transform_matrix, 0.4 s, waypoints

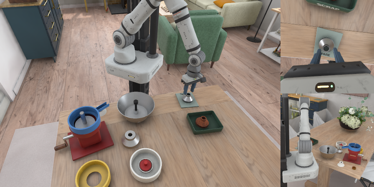R 131 489 79, -1 0 -100, 80 -60 0, 41. Base. Camera 972 600 756, -67 -35 -66, -47 88 0
matrix: 0.597 0.802 -0.006 0.131 0.802 -0.597 -0.002 0.489 -0.005 -0.003 -1.000 0.079; gripper: 0.041
base: 0.000 0.000 0.000

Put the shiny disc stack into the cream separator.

matrix: 0.597 0.802 0.005 0.129 0.802 -0.597 -0.007 0.494 -0.003 0.008 -1.000 0.060
